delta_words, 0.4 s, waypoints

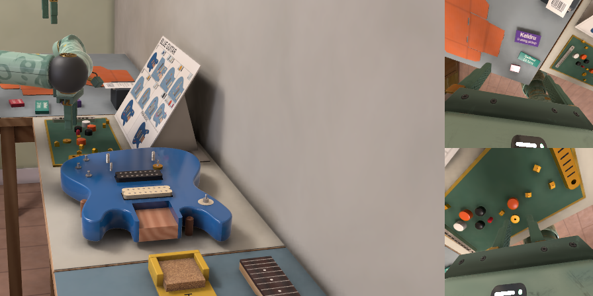R -397 563 1688, 0 100 0, -5 0 -100, 33. L -565 335 2123, 0 100 0, 47 0 -88, 110. Base. Camera 627, 2 34 94, 100 -7 0

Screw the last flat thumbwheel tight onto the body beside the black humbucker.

R left 16 down 24 away 16 ccw 12 L right 0 tipaway 0 B500500500
